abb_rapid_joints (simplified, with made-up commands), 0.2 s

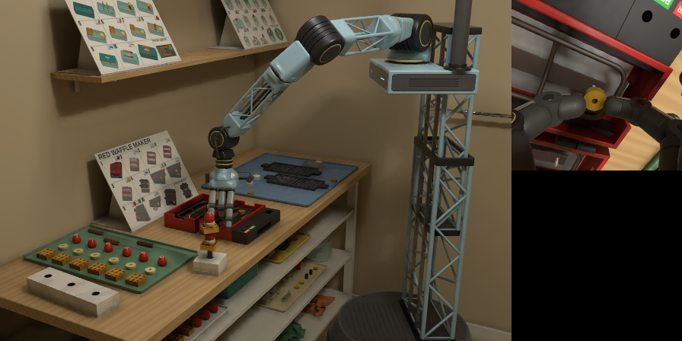R joints -48 86 -41 83 -96 -45 64, 722 273 60, 1 10 -100, 11 99 10, 17, tips 0 -23 158, 30 99 175, 0 17 160, -30 95 176. Torso joints 845. Camera 612 2224 825, 0 -96 -29, -100 0 0
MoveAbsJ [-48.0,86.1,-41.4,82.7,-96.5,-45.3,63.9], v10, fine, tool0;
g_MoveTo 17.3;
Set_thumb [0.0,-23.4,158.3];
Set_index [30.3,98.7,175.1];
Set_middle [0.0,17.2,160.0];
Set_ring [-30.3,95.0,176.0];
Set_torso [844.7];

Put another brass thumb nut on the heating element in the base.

MoveAbsJ [-48.2,86.7,-41.5,82.1,-96.8,-45.1,64.8], v30, fine, tool0;
g_MoveTo 2.4;
Set_thumb [0.0,-13.6,152.9];
Set_index [30.3,98.8,175.1];
Set_middle [0.0,2.4,152.0];
Set_ring [-30.3,94.9,176.0];
